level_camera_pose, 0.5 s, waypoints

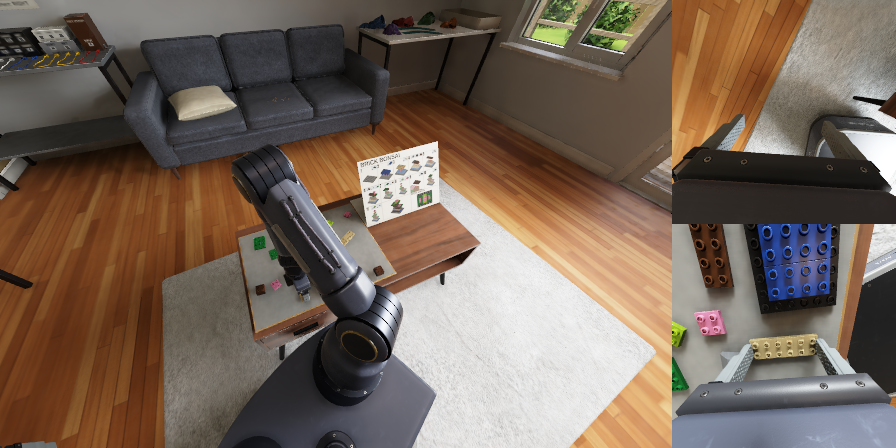R -127 792 351, 0 100 0, 45 0 -90, 88. L -626 646 -107, 0 100 0, 66 0 75, 110. Base. Head -49 50. Camera 1244, 0 77 64, 100 0 0
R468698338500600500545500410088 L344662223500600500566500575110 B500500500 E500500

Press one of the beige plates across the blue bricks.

R470691338500600500558500419079 L343662223
